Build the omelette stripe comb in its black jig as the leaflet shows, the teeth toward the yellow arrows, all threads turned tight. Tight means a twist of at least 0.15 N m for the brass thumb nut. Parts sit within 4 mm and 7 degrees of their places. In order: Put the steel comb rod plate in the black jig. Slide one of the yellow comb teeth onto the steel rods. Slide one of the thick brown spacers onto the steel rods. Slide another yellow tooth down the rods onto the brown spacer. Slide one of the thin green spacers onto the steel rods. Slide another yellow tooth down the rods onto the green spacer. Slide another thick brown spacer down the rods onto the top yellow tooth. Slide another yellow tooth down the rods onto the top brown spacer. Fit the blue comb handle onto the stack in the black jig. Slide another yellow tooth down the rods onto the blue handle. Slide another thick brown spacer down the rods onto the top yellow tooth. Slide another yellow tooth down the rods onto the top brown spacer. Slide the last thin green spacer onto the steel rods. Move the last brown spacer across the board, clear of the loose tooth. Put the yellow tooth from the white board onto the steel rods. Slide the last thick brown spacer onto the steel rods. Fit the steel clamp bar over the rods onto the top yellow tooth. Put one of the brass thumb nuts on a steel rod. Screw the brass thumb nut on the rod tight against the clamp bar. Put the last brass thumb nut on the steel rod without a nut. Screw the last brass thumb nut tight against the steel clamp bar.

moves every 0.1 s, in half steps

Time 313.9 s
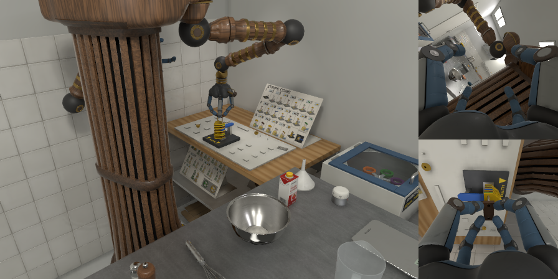C526 R512668678496600504400496509035t500473679i530501678m501527678r475500677e590551621 L436583668566470431503410543138t500579679i578500679m500421679r422500679e320637646

hold
hold
hold
R498516496
R498532496500498500500
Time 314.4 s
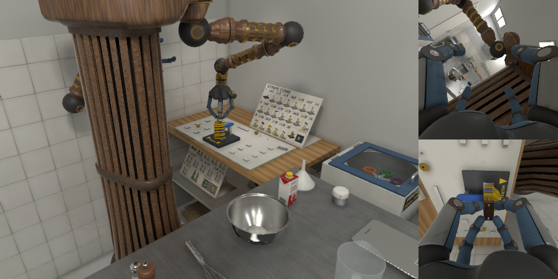C526 R512670678496600504400496509035t500473679i530501678m501527678r475500677e590553621 L436583668566470431503410543138t500579679i578500679m500421679r422500679e320637646

R500532497
R500524497t500503499i496497499
R500516497t500501500i499499500
R498508496t500499500i501500500m500501500r499500500
Rt500499500m500502500r498500500
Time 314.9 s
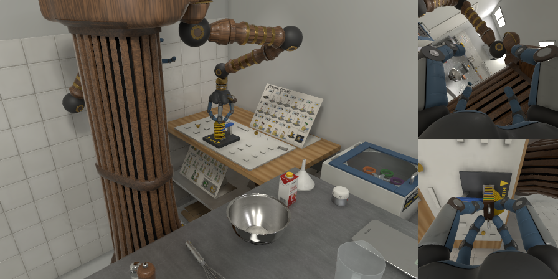C526 R512676678496600504400496508036t500472679i531501679m501527678r475500677e589558621 L436583668566470431503410543138t500579679i578500679m500421679r422500679e320637646

R498500499t500498499i502500499m500503500r497500500
Rt500497499i502499499m500504500r497500500
Rt500493500i506499500m500506501r493500501
Rt500493500m499506500r492500501
Ri503499501m499505501
